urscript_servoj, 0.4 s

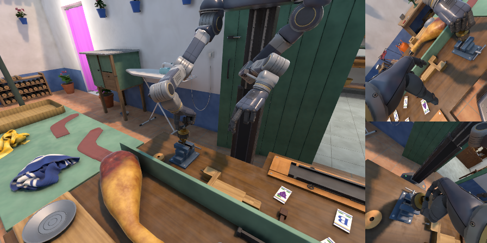R joints 3 54 -43 37 51 -115 -150, 475 -119 172, 0 1 -100, -99 10 0, 5, tips 18 33 106, 19 61 108, 6 45 62, -10 42 56, -22 42 51. L joints -90 38 105 118 -10 -78 -49, 411 118 234, 0 0 -100, -94 34 0, 96, tips 15 12 123, 24 -105 124, 6 -106 125, -10 -40 66, -21 -39 59. Torso joints 770. Base. Camera 996 284 555, -70 -55 -46, -60 80 -4
servoj([0.0475, 0.9347, -0.7444, 0.6396, 0.8927, -2.0152, -2.6186]) # right
rq_move(241) # right
set_thumb([0.018, 0.033, 0.106]) # right
set_index([0.019, 0.061, 0.108]) # right
set_middle([0.006, 0.045, 0.062]) # right
set_ring([-0.010, 0.042, 0.056]) # right
set_little([-0.022, 0.042, 0.051]) # right
servoj([-1.5719, 0.6616, 1.8377, 2.0628, -0.1689, -1.3681, -0.8490]) # left
rq_move(0) # left
set_thumb([0.015, 0.012, 0.123]) # left
set_index([0.024, -0.105, 0.124]) # left
set_middle([0.006, -0.106, 0.125]) # left
set_ring([-0.010, -0.040, 0.066]) # left
set_little([-0.021, -0.039, 0.059]) # left
set_torso([0.770])
set_base([0.000, 0.000, 0.0000])

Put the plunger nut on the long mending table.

servoj([0.0748, 0.9731, -0.8946, 0.6529, 1.0158, -2.0089, -2.6265]) # right
rq_move(255) # right
set_thumb([0.018, 0.042, 0.101]) # right
set_index([0.020, 0.051, 0.103]) # right
set_little([-0.021, 0.041, 0.052]) # right
servoj([-1.5700, 0.6614, 1.8363, 2.0626, -0.1692, -1.3693, -0.8490]) # left
set_index([0.024, -0.106, 0.124]) # left
set_middle([0.005, -0.106, 0.125]) # left
set_little([-0.021, -0.039, 0.060]) # left
set_base([0.000, 0.000, 0.0001])
